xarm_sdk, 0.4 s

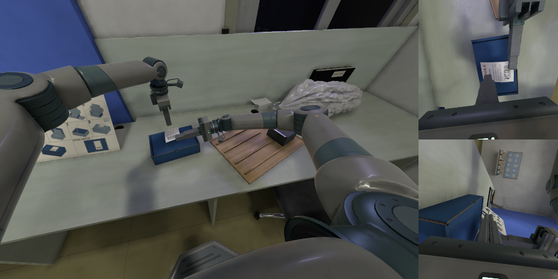R 640 -51 122, 9 99 -14, 1 14 99, 0. L 718 -26 163, 3 0 -100, -100 -2 -3, 0. Base. Head -20 46. Camera 132 -29 612, 65 -24 -72, -34 -94 0
right.set_servo_cartesian([640.2, -51.0, 122.1, 98.3, -0.1, 174.8])
right.set_gripper_position(0)
left.set_servo_cartesian([718.4, -26.0, 162.6, -178.4, 0.2, -88.7])
left.set_gripper_position(0)
base.move(0.0, 0.0, 0.0)
head.move(-20.1, 45.9)

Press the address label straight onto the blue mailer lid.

right.set_servo_cartesian([640.8, -52.4, 93.4, 98.4, -3.9, 175.9])
left.set_servo_cartesian([723.9, -26.7, 99.4, -178.2, -0.2, -87.8])
base.move(0.0, -0.1, 0.0)
